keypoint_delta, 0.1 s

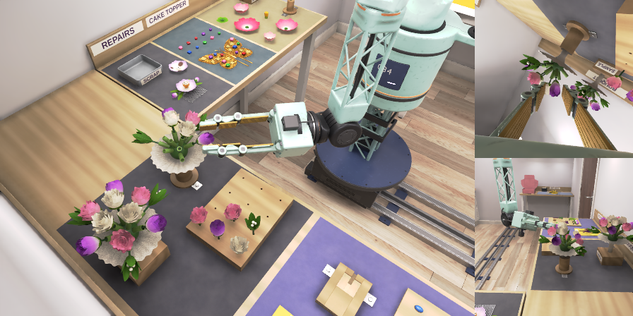R -70 602 564, -98 -8 -18, 14 40 -91, 47. Camera 778, -1 77 64, 100 1 0

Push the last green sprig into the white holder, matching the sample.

R500500500500500500500500500
